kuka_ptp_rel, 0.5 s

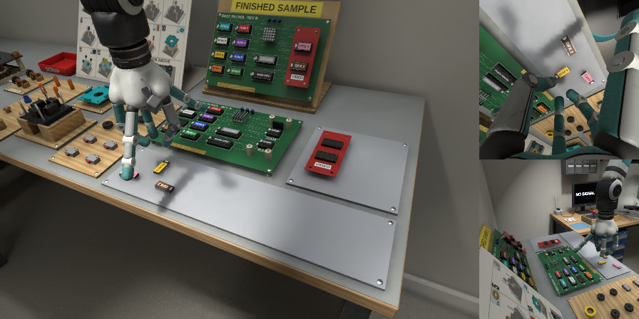R joints -29 38 117 0 25 -82, 456 221 72, 0 0 -100, -36 93 0, 26, tips 0 -21 146, 113 -37 129, 12 17 147, -12 17 146, -110 -35 132. Torso joints 807. Camera 269 -257 406, 48 60 -64, 74 -67 -7

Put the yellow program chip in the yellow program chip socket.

PTP_REL {A1 -0.13, A2 2.99, A3 0.11, A4 -0.02, A5 -3.09, A6 0.15}
GRIP(26.2)
